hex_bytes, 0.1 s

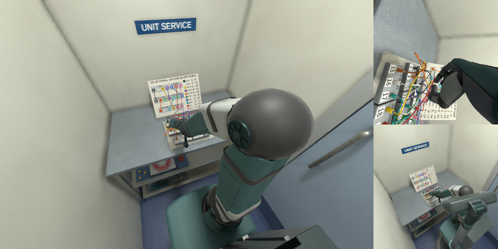R -38 551 510, 27 73 62, -91 -3 42, 1, tips 18 35 106, 18 58 108, 6 43 74. Base. Head -19 47. Camera 740, 0 73 68, 100 0 0

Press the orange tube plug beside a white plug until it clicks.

8D48458E9800800800FF17FD81E809800800800800800800800800800800800
